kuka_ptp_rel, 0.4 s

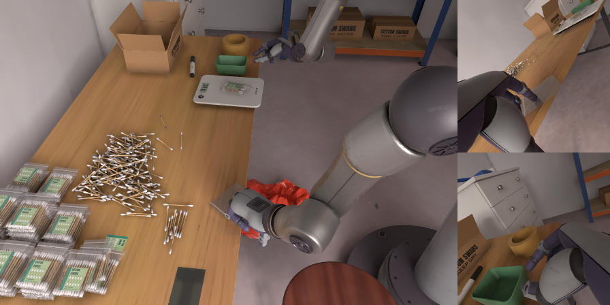R joints 39 85 69 11 -56 52, 574 -611 58, 87 -5 -50, -6 -100 0, 0, tips 17 35 136, 24 67 138, 5 37 98, -11 30 88. L joints 7 92 83 -40 -38 -17, 597 64 0, 21 -20 -96, -69 67 -29, 67, tips 17 12 136, 27 -105 140, 5 -36 99, -11 -31 88. Camera 593 577 695, 6 -73 -68, -100 -6 -1

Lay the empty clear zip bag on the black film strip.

R: GRIP(0.7)
L: PTP_REL {A1 -0.66, A2 -1.83, A3 2.09, A4 0.94, A5 -0.17, A6 -0.35}
L: GRIP(63.4)
